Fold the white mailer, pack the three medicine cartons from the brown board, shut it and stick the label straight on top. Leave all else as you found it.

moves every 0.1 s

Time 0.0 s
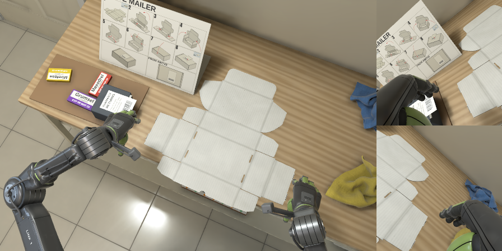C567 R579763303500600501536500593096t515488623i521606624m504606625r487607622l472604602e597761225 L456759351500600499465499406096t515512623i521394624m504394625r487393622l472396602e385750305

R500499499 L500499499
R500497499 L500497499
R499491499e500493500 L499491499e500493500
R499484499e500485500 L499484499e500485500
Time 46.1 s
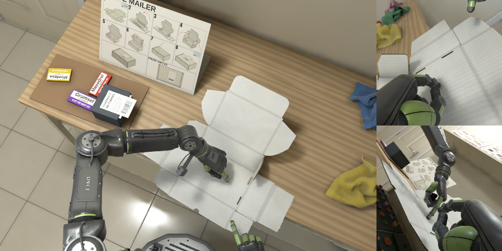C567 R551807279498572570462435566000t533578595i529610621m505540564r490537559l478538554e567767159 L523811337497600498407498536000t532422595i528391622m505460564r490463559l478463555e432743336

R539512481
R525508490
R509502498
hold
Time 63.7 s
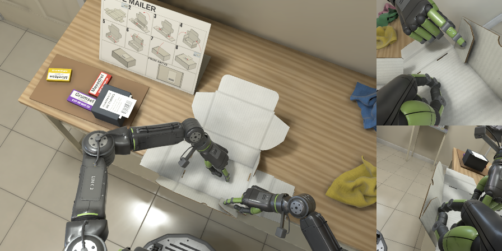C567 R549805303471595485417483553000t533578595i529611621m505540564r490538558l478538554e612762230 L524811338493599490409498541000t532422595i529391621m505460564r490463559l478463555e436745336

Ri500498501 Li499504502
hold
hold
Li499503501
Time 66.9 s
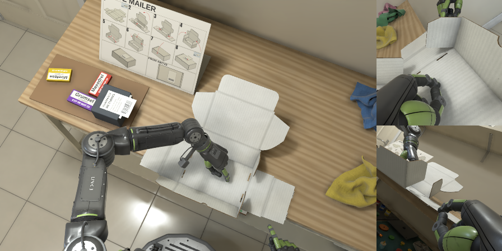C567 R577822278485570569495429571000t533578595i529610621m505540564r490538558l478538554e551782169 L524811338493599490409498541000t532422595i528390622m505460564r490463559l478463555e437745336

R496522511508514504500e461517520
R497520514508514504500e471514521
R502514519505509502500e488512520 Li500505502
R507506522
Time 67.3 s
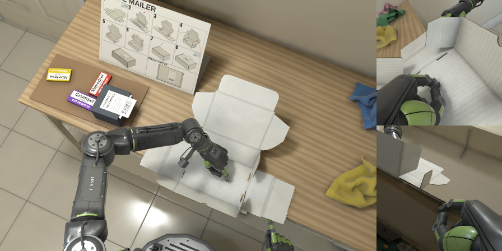C567 R578829285494563577510423563000t533578595i529610621m505540564r490538558l478538554e539789178 L524811338493599490409498541000t532422595i528390622m505460564r490463559l478463555e437745336

R507491515e507505507 Li500504501
R504478505 Li500504501
R502469500498496500500
R502465500495491500500i500501500 Li500505501
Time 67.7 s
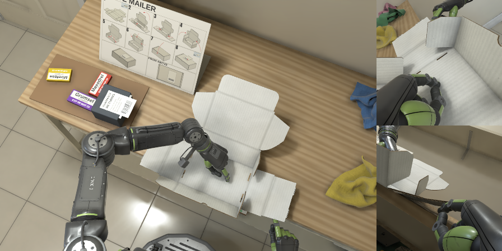C567 R579821288492564576508424565000t533578595i529609622m505540564r490538558l478538554e544788177 L524811338493599490409498541000t532422595i529389621m505460564r490463559l478463555e437745336

R500464501493487500500 Li500505502
R498464503492485500500e569471484
R496468505492485499500i500502499e570468493 L498506498i500505502
R496472506492484499500e565469503
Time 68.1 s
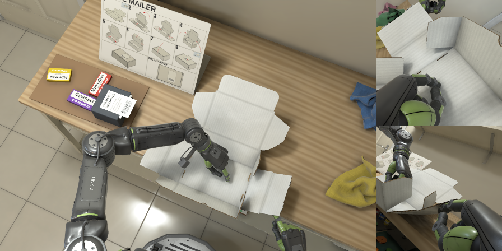C567 R578806289478573565492432573000t533578595i528609622m505540564r490538558l478538554e573776170 L524811338493599490409498541000t532422595i529390621m505460564r490463559l478463555e437745336

R495475507492484499500e560470511
R495477509492484498500
R494480511492484498500
R493482512492485498500i501503499
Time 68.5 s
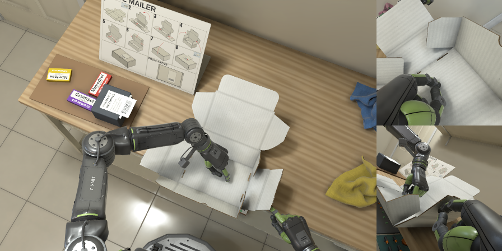C567 R575796293465580548472442577000t533578595i528609622m505540564r490538558l478538554e597764178 L524811338493599490409498541000t532422595i529391621m505460564r490463559l478463555e437745336

R491485513492485498500
R489487514492485497500
R487488515492485495500i501502499
R485488516492486494500 Li499504502
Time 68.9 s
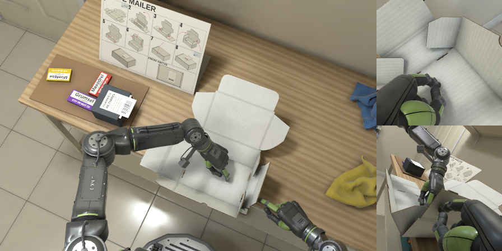C567 R569790299461588526449456574000t533578595i529611621m505540564r490538558l478538554e610757194 L524811338493599490409498541000t532422595i529391621m505460564r490463559l478463555e437745336

R483488518492486494500
R480488520492486494500
R477489521492486493500i500501500 Li499504501
R476491521492486494500i500501500 Li499503501
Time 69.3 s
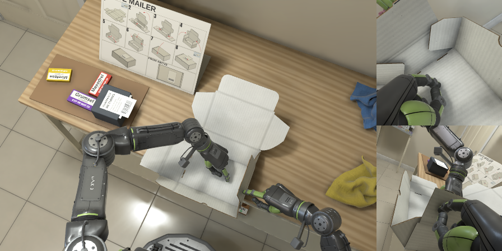C567 R560787307466594506430471566000t533578595i529610621m505540564r490538558l478538554e612762216 L524811338493599490409498541000t532422595i529391622m505460564r490463559l478463555e436745336

R484493514495491496500i500501500
R494496505
hold
hold
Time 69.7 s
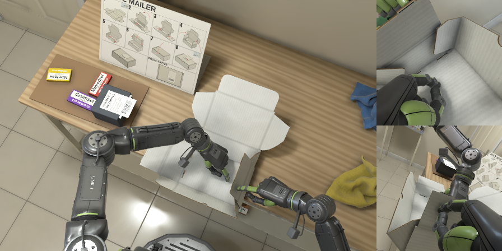C567 R557786309468595502427474563000t533578595i529610622m505540564r490538558l478538554e611764225 L524811338493599490409498541000t532422595i529390621m505460564r490463559l478463555e436745336

Li499504501
Ri500502499
R508496496500499499500
R523491491501499497500
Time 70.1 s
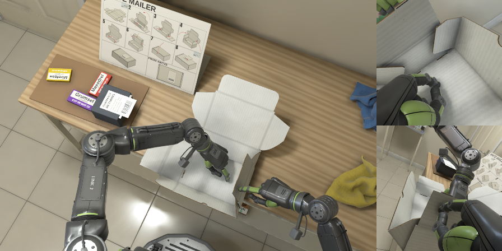C567 R560785308469595502426475562000t533578595i529611621m505540564r490538558l478538554e612763224 L524811338493599490409498541000t532422595i529390621m505460564r490463559l478463555e436745336

R532490487501499495500i500501499
R535491485500498495500
R535493486500498495500
R534496486500498495500i501500500 Li499505502
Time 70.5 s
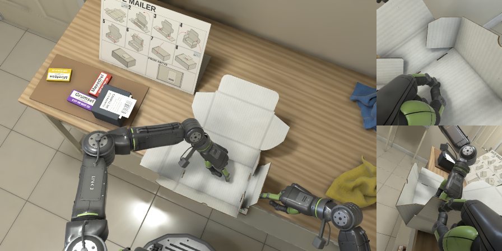C567 R576781302477597502423480560000t533578595i529611620m505540564r490538558l478538554e616756217 L524811338493599490409498541000t532422595i529390621m505460564r490463559l478463555e436745336

R528494489500498494500i500499501e507483490
R519489494500498492500
R505481502499498491500 L495497497503498503500i499504502
R489474510499498492500 L492483496505494502500
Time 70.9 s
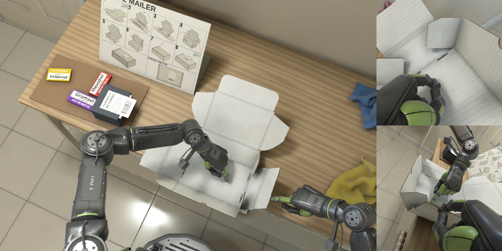C567 R583776301488599501419489558000t533578595i529610622m505540564r490538558l478538554e618750216 L523810337492599492408496539000t532422595i528393622m505460564r490463559l478463555e435744336

R477478516499498493500 L490472497507492498500
R469489519499498494500 L487471498508493494500i501498499
R467499520498498495500 L486476499508496490500i501497499
R467505519498498496500 L485481502507498485500i501497499
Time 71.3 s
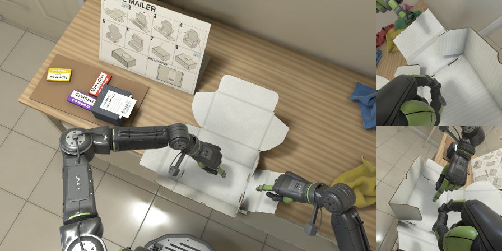C567 R570772309496600498417498555000t533578595i529610621m505540564r490538558l478538554e616753232 L519799338505600503405504530000t532422595i529392622m505460564r490463559l478463555e423738335

R468508519498499496500 L483486504507500483500
R469510519498499496500 L480488505507501483500e461502484
R471513519498499497500 L479489505507501483500
R472516519499499498500 L478490505507501483500
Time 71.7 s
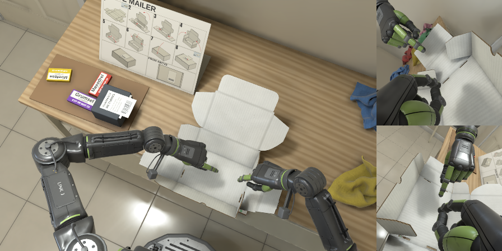C567 R557778318501600494416504554000t533578595i529610621m505540564r490538558l478538554e610757247 L511793341531594514409525533000t532422595i529391622m505460564r490463559l478463555e405739328

R475520518500499498500 L477492505507501483500
R478523517 L475493506507500483500
R482527514 L474495507507500483500
R485531510 L474497507508501483500
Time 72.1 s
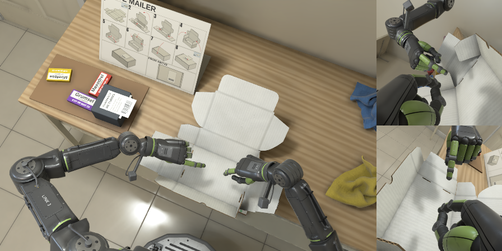C567 R548789325503600494416506554000t533578595i529610621m505540564r490538558l478538554e603762255 L500790344554581523418544537000t532422595i529391622m505460564r490463559l478463555e390744315

R488534507 L474499507508501483500
R491535504 L474501507508501483500
R495531501 L467502503505498487500
R499523500 L458502498501492493500
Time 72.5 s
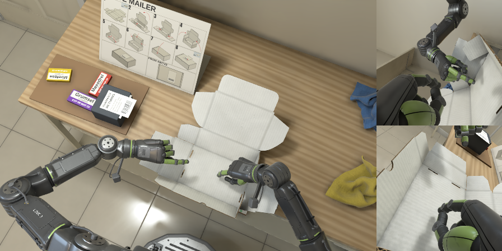C567 R545804327503600494416505554000t533578595i529610621m505540564r490538558l478538554e598768254 L487790347569566532428557539000t532422595i529391622m505460564r490463559l478463555e381751301

R500516499 L460501493499490498500e475484470
R500512498 L468501489498493500500e481487474
R501510499 L474502489498495500500e486494475
R501509499 L475502490498494500500e488497473
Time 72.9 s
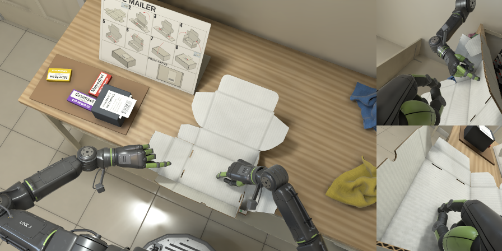C567 R544809328502600495416504554000t533578595i529610621m505540564r490538558l478538554e597770253 L472791343565566538424559529000t532422595i529391622m505460564r490463559l478463555e372745289

R501508499 L477502487498494500500e488497470
R501507498499500499500 L479503484498494501500e489497469
L480503483497493501500e492501466
R500506499i499499500 L481506481495493501500e493503462
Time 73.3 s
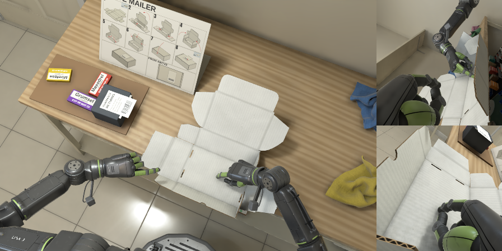C567 R545809327500600496416502554000t533578595i529611621m505540564r490538558l478538554e597771252 L462792336561568541421559518000t532422595i529391622m505460564r490463559l478463555e368745275

L481515473492493503500e496505458
L483525466489493504500e499508455
L487532469488492504500e504513459
Ri498499501 L492536478489491501500e511524463
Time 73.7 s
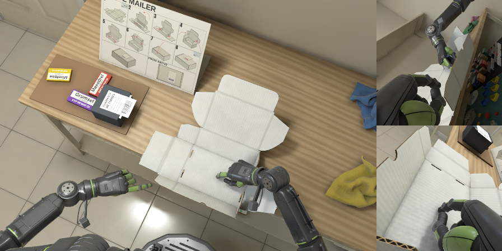C567 R544809327500600496416502554000t533578595i529610621m505540564r490538558l478538554e597771252 L456803324553576537418557502000t532422595i529391622m505460564r490463559l478463555e368749256

Ri499498501 L500537489495490495500e525544459
L507532497501490491500e537553459
L508518500502494493500
hold
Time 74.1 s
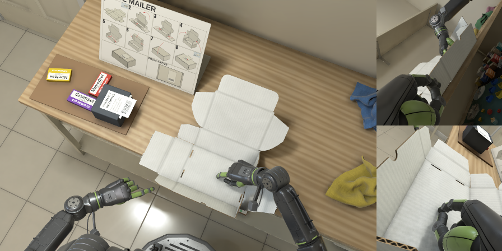C567 R544809327500600496416502554000t533578595i529610621m505540564r490538558l478538554e597771252 L457816321556572542424565490000t532422595i529391622m505460564r490463559l478463555e380767241

hold
hold
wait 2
L501500501
Ri499498501
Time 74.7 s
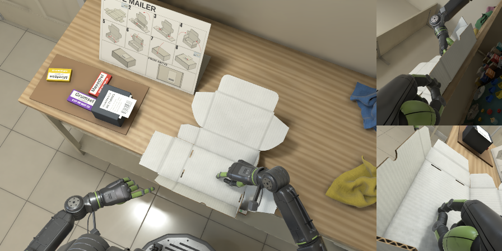C567 R544809327500600496416502554000t533578595i529610621m505540564r490538558l478538554e597771252 L457815321556572542424564490000t532422595i529391622m505460564r490463559l478463555e380767241

hold
hold
L511504513500501500500
L521506524499502500500
Ri499498502 L520497527496504501500
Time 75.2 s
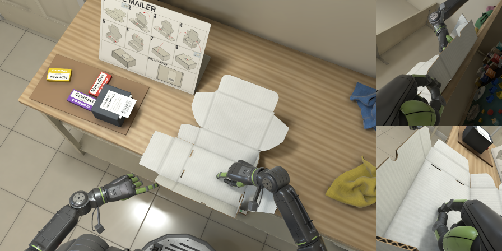C567 R544809327500600496416502554000t533578595i529610621m505540564r490538558l478538554e597771252 L462817326556572541424565491000t532422595i529391622m505460564r490463559l478463555e381770248

L514486525492506502500e486487551
L515480523489509503500i500499499
L519479520488510504500
Ri499499500 L522481514489511506500
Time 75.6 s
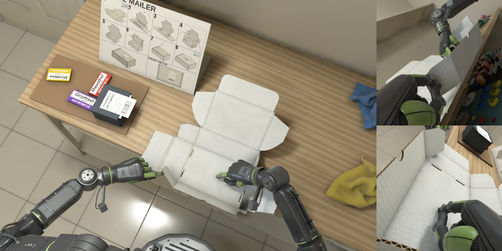C567 R544809328500600496416502554000t533578595i529610622m505540564r490538558l478538554e597771252 L468811334557578525421561491000t532422595i529393622m505460564r490463559l478463555e376763273

Ri499499500 L524484507490511507500i499496499
L523487502490510508500
Ri499500500 L522489499490510509500
Ri499500500 L520491497491511509500i501497499
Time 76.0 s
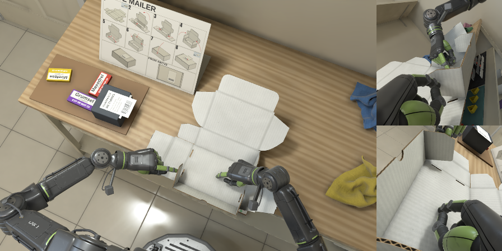C567 R544809328500600496416502553000t533578595i529610622m505540564r490538558l478538554e597771252 L477806336550587503413550496000t532422595i528391622m505460564r490463559l478463555e379756292

L518493495492511510500
L516495492492511510500
Ri499499500 L514497490493511510500i501498499
L511499489493511511500
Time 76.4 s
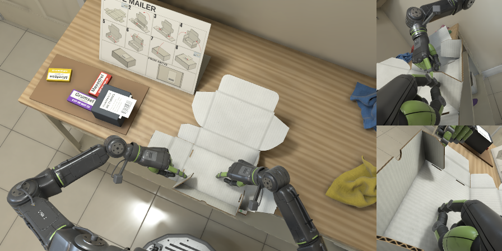C567 R544809328500600496415502553000t533578595i529611621m505540564r490538558l478538554e597771252 L485804332533593483406534508000t532422595i528389621m505460564r490463559l478463555e387758303

Ri499498500 L509500489494511512500
Ri498497500 L507502488494511512500
L505504487495510511500i501500499
Ri498496501 L502503492497506506500
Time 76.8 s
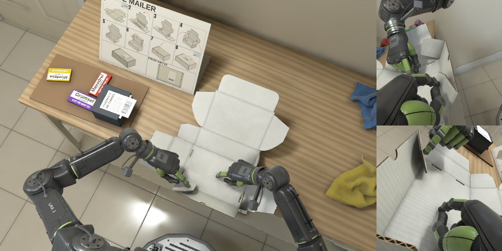C567 R544809328500600496415502553000t533578595i529611620m505540564r490538558l478538554e597771252 L487805327512595470404519521000t532422595i529388621m505460564r490463559l478463555e395760311

Ri498499501 Li501501500
L500499499
hold
Ri498497502
Ri498495502 Li500501501
L500499499i500502501
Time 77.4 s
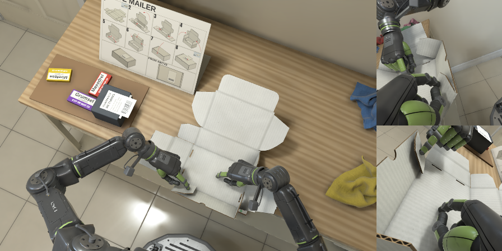C567 R544809328500600496415502553000t533578595i529611621m505540564r490538558l478538554e597771252 L487805326510595469404518522000t532422595i529389621m505460564r490463559l478463555e396761311

Ri498495502 L500499498
hold
Ri498495502
hold
hold
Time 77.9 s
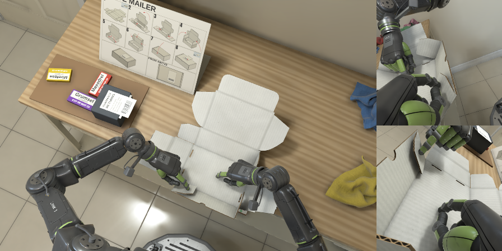C567 R544809328500600496415502553000t533578595i529610621m505540564r490538558l478538554e597771252 L487805326510595469404518522000t532422595i529390621m505460564r490463559l478463555e396761311

Ri498495502 L488484509504499500500
L477469517507499499500
L469464509507499498500e472469492
Ri498495503 L469467500504499499500i500499500e470467488
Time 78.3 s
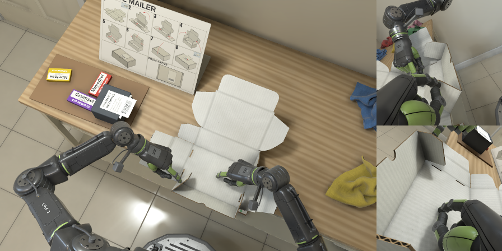C567 R544809328499600496415502553000t533578595i529610621m505540564r490538558l478538554e597771252 L479795331512597477404518522000t532422595i529391621m505460564r490463559l478463555e388752309

L480475512499495501500e486481496
L494484530494490502500
L501490539492488503500
Ri500497501 L502493540492488504500
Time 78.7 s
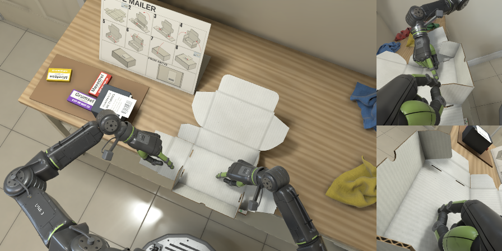C567 R544809328499600496416502553000t533578595i528610622m505540564r490538558l478538554e597771252 L474787341513595473402516509000t532422595i529390621m505460564r490463559l478463555e387748311

L501495540492487503500
L501497539492487503500
Ri498496501 L500498539492487504500
L500499539492487504500
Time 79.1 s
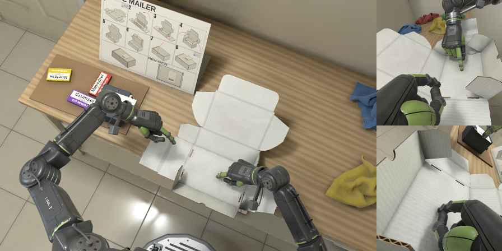C567 R544809328499600496416502553000t533578595i529610622m505540564r490538558l478538554e597771252 L474785356514592464401512490000t532422595i529390621m505460564r490463559l478463555e396750318

Ri498497501 L500503538492487503500
Ri498497500 L500508536493487503500
L503514532493487504500
Ri498496501 L506518528492487504500
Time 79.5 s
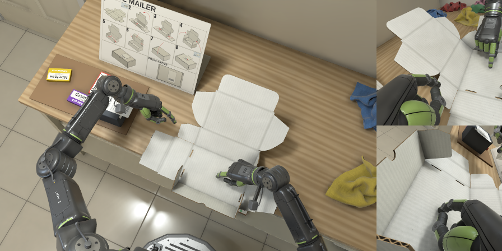C567 R544809328500600496415502553000t533578595i529610621m505540564r490538558l478538554e597771252 L474789374518587455405503467000t532422595i529390621m505460564r490463559l478463555e407751325

Ri498495502 L511524521492486503500
Ri498494502 L516530513492486503500
L519535506492487504500e519509503
L519535502494489503500
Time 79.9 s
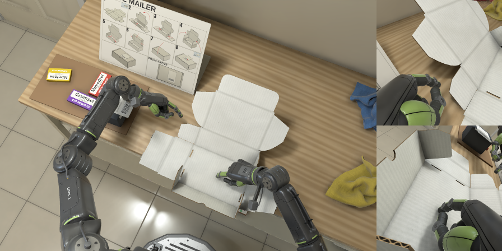C567 R544809328500600496415502553000t533578595i529610621m505540564r490538558l478538554e597771252 L481802381524582447414492449000t532422595i529390621m505460564r490463559l478463555e417754328

Ri498494502 L512521500497494502500
Ri498493502 L504507499499498501500
hold
hold
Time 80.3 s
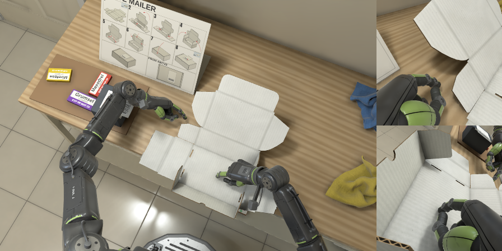C567 R544809328500600496415502553000t533578595i529610621m505540564r490538558l478538554e597771252 L484808381526580446417489445000t532422595i529390621m505460564r490463559l478463555e420756328

Ri498493503 L500500484
L500501470501501499500
Ri497493503 L496495471504502496500
Ri497494503 L493488479507503493500
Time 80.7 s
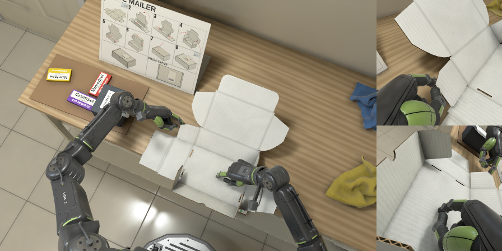C567 R544809328499600496415502553000t533578595i529610621m505540564r490538558l478538554e597771252 L483806371528582449416495446000t532422595i529389621m505460564r490463559l478463555e410759322

L494487484509504491500
Ri498495502 L497490486511505489500i500501500
L501494484512505489500
L505496482513504490500e482504483
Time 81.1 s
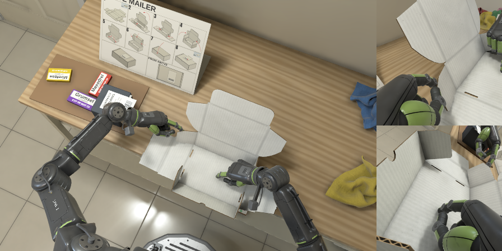C567 R544809328499600496415502553000t533578595i528609622m505540564r490538558l478538554e597771252 L482803365537584462414517453000t532422595i528390621m505460564r490463559l478463555e400760315

L509497483513503490500e485505484
L513498486514502490500
L517500488514501490500
L519501490514500491500i502499500
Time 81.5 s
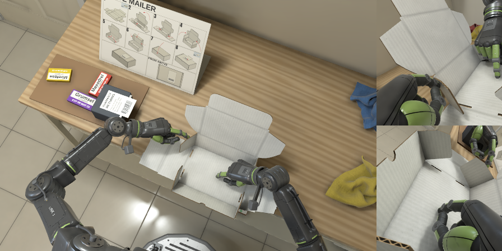C567 R544809328499600496415502553000t533578595i528609622m505540564r490538558l478538554e597771252 L488803360548585477416537459000t532422595i527392622m505460564r490463559l478463555e395764308

Ri499496501 L522503492515499493500
L526505494516498494500
L528509499516499496500i502498499
L528513504515499498500i502498499
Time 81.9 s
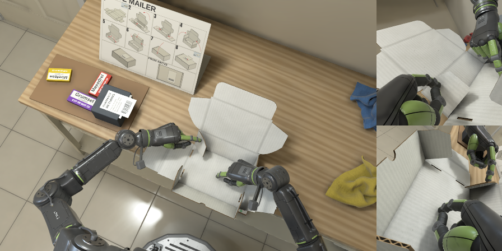C567 R544809328500600496416502553000t533578595i529610621m505540564r490538558l478538554e597771252 L500806360556583501421554470000t532422595i529391621m505460564r490463559l478463555e399771304

L524517509514499499500
L519519510512499500500
L511512507507499501500
Ri498495502
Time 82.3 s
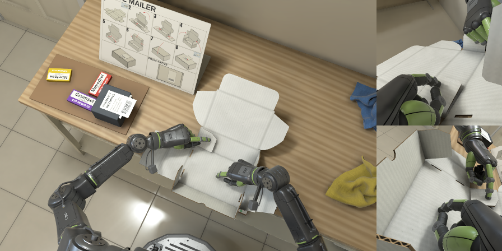C567 R544809328499600496415502553000t533578595i529610621m505540564r490538558l478538554e597771252 L507812364556582513421557477000t532422595i531389621m505460564r490463559l478463555e407778303

Li499500500
hold
Ri498494502 Li498501500
L492490501499501500500
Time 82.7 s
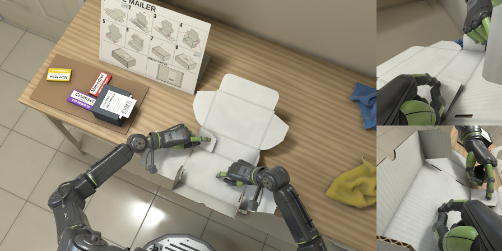C567 R544809328499600496415502553000t533578595i529610621m505540564r490538558l478538554e597771252 L507812363556582512421557477000t532422595i529389621m505460564r490463559l478463555e407778303

L477474502496502500500i498501501e480481506
L471464511494503502500i499501501
L476464525492504505500
L485468519492504505500
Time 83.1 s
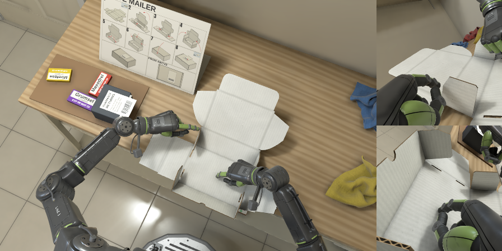C567 R544809328500600496416502553000t533578595i528610621m505540564r490538558l478538554e597771252 L496799369553584504418553476000t532422595i528390622m505460564r490463559l478463555e401769309

Ri499494503 L494472492493504501500i501500500
L498475470493504499500
L499475463493504498500
Ri498496502 L499481472495503498500
